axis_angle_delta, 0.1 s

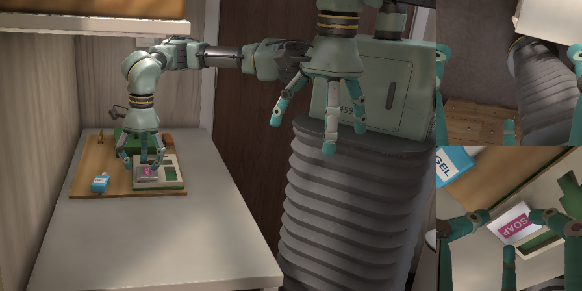R 370 -465 71, 1 2 -100, -93 37 0, 56, tips 0 -36 146, 31 18 147, -32 18 146. L 451 26 294, 0 0 -100, 0 -100 0, 142, tips 0 82 147, 71 -41 147, -71 -41 147. Base. Camera 1067 247 488, -78 -53 -34, -58 81 6

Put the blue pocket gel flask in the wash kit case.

right position: 3.0 -1.6 0.7; rotation: -0.02 0.02 -1.00 18.6; gripper: 5.2; thumb: 0.0 0.3 -0.1; index: -0.4 -0.2 -0.1; middle: 0.4 -0.2 -0.1
left position: 0.0 0.0 0.0
base: 0.0 0.0 0.0
